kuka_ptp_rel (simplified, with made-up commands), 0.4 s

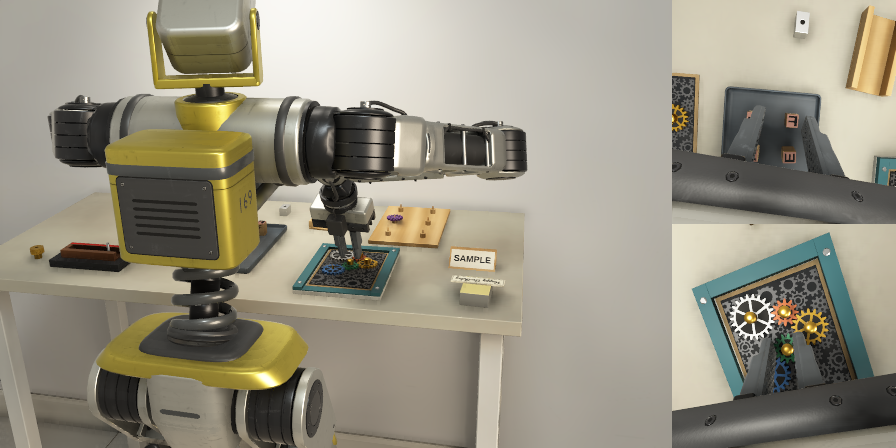R joints 74 40 -98 133 -132 90 102, 351 -119 844, 36 -4 -93, -11 -99 0, 20. L joints 77 42 -82 108 60 -79 -120, 502 143 904, 41 -5 -91, -12 -99 0, 40. Torso joints 383. Base. Camera -914 -451 1387, 90 26 -35, 26 -96 -3

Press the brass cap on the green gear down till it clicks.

R: PTP_REL {A1 0.01, A2 0.24, A3 0.02, A4 0.12, A5 -0.03, A6 -0.07, A7 -0.08}
R: GRIP(0.0)
